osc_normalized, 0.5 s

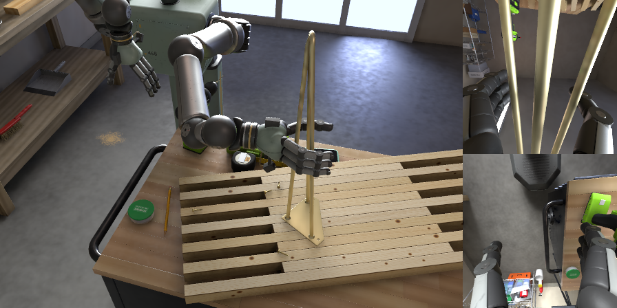R 411 11 197, 0 0 -100, 0 100 0, 126, tips 0 -75 145, 23 74 147, 0 74 147, -23 74 147. L 654 612 305, -10 100 0, -100 -10 0, 99, tips 0 59 145, 23 -57 146, 0 -57 146, -23 -57 146. Camera 1347 617 906, -70 -22 -69, -28 96 -1

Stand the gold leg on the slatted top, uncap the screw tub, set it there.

[0.000, 0.000, 0.000, 0.000, 0.000, 0.000, -1.00, 0.000, 0.000, 0.000, 0.000, 0.000, 0.000, 0.000, 0.000, 0.000, 0.000, 0.000, 0.000, -0.006, 0.057, -0.003, 0.000, 0.000, 0.000, -0.10, 0.000, -0.027, 0.001, 0.000, 0.086, 0.000, 0.000, 0.086, 0.000, 0.000, 0.086, 0.000]
